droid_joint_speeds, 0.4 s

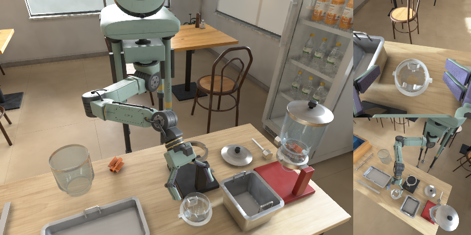R joints 49 95 -80 96 72 -57 -145, 925 50 923, 70 25 -66, 31 -95 -3, 120. Torso joints 567. Camera 1397 -135 1554, -80 20 -57, 24 97 1

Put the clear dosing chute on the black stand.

[-0.01, 0.00, -0.01, -0.02, 0.00, 0.02, -0.10, 0.00, 0.000]
